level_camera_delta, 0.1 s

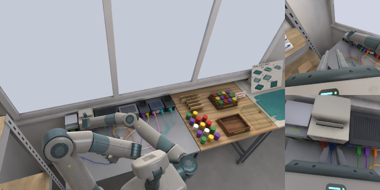R -395 1301 892, -14 88 45, 95 0 30, 27. L -209 945 510, -75 58 33, 40 0 92, 30. Base. Camera 1348, 2 71 71, 100 -3 0

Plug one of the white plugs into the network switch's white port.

R500495498500500500505 L500500500500500500500
